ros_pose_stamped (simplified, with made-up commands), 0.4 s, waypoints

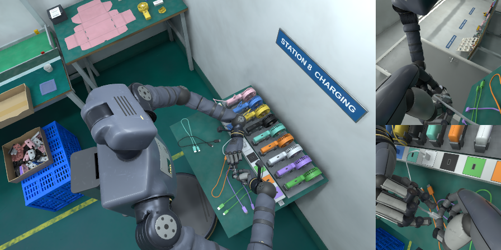R 365 -25 95, -77 46 -44, 61 34 -71, 0, tips 17 43 105, 19 60 108, 6 46 62, -10 43 56, -22 42 51. L 381 -3 117, -8 -82 -56, 59 42 -69, 8, tips 15 -31 124, 15 -63 126, 7 -44 74, -10 -41 66, -22 -39 59. Base. Camera 234 -307 1224, -1 47 -88, 96 -25 -14
right_pose: {position: {x: 0.3655, y: -0.0247, z: 0.0951}, orientation: {x: -0.564, y: -0.632, z: 0.100, w: 0.522}}
right_gripper: {position: 0.0000}
right_thumb: {thumb_x: 0.0165, thumb_y: 0.0427, thumb_z: 0.1054}
right_index: {index_x: 0.0194, index_y: 0.0599, index_z: 0.1076}
right_middle: {middle_x: 0.0060, middle_y: 0.0455, middle_z: 0.0625}
right_ring: {ring_x: -0.0101, ring_y: 0.0426, ring_z: 0.0560}
right_little: {little_x: -0.0221, little_y: 0.0416, little_z: 0.0509}
left_pose: {position: {x: 0.3809, y: -0.0030, z: 0.1170}, orientation: {x: 0.294, y: 0.834, z: -0.454, w: 0.112}}
left_gripper: {position: 0.0078}
left_thumb: {thumb_x: 0.0149, thumb_y: -0.0307, thumb_z: 0.1245}
left_index: {index_x: 0.0151, index_y: -0.0631, index_z: 0.1256}
left_middle: {middle_x: 0.0066, middle_y: -0.0438, middle_z: 0.0743}
left_ring: {ring_x: -0.0101, ring_y: -0.0405, ring_z: 0.0657}
left_little: {little_x: -0.0217, little_y: -0.0387, little_z: 0.0593}
base: {forward: 0.0000, left: 0.0000, turn_left: 0.000}

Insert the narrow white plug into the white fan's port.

right_pose: {position: {x: 0.3658, y: -0.0251, z: 0.0950}, orientation: {x: -0.564, y: -0.632, z: 0.100, w: 0.522}}
right_gripper: {position: 0.0005}
right_thumb: {thumb_x: 0.0188, thumb_y: 0.0556, thumb_z: 0.0974}
right_index: {index_x: 0.0211, index_y: 0.0459, index_z: 0.0986}
right_middle: {middle_x: 0.0060, middle_y: 0.0456, middle_z: 0.0624}
right_ring: {ring_x: -0.0102, ring_y: 0.0428, ring_z: 0.0559}
right_little: {little_x: -0.0218, little_y: 0.0416, little_z: 0.0508}
left_pose: {position: {x: 0.3794, y: -0.0091, z: 0.1111}, orientation: {x: 0.294, y: 0.835, z: -0.451, w: 0.111}}
left_gripper: {position: 0.0083}
left_thumb: {thumb_x: 0.0149, thumb_y: -0.0298, thumb_z: 0.1242}
left_index: {index_x: 0.0151, index_y: -0.0636, index_z: 0.1257}
left_middle: {middle_x: 0.0066, middle_y: -0.0439, middle_z: 0.0740}
left_ring: {ring_x: -0.0101, ring_y: -0.0406, ring_z: 0.0659}
left_little: {little_x: -0.0209, little_y: -0.0387, little_z: 0.0587}
